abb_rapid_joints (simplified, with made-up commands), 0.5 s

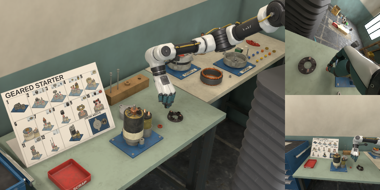R joints 3 49 89 85 -91 -88, 341 -407 102, 0 -1 -100, 3 100 -1, 0, tips 15 35 125, 16 56 126, 7 44 68, -10 41 61, -22 40 55. Torso joints 449. Base. Camera 1197 760 1107, -44 -71 -56, -86 50 5
MoveAbsJ [2.6,49.0,89.2,85.4,-91.1,-87.7], v10, fine, tool0;
g_MoveTo 0.1;
Set_thumb [14.9,35.0,124.6];
Set_index [16.2,56.4,125.6];
Set_middle [6.6,43.8,68.1];
Set_ring [-9.9,41.1,60.9];
Set_little [-21.7,40.2,55.1];
Set_torso [448.9];
Set_base [0.0,0.0,0.0];

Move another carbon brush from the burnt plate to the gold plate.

MoveAbsJ [5.2,54.8,96.5,87.2,-80.7,-61.7], v200, fine, tool0;
g_MoveTo 0.0;
Set_thumb [15.1,39.3,123.6];
Set_index [17.1,51.2,124.0];
Set_middle [6.6,43.7,67.9];
Set_ring [-10.0,41.3,60.9];
Set_little [-21.4,40.2,54.9];
Set_base [-0.1,-0.1,0.0];
